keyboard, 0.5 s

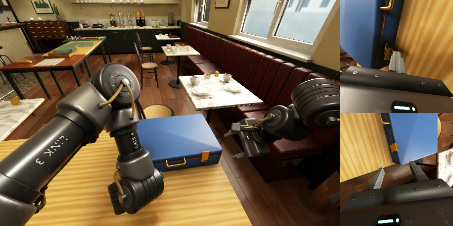R 228 411 363, -27 86 42, -14 -47 87, 70. L -102 555 313, 7 78 62, 13 61 -78, 0. Base. Head 4 36. Camera 636, 0 59 81, 100 0 0

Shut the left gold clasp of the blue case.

L> a2 r11 w8 i1
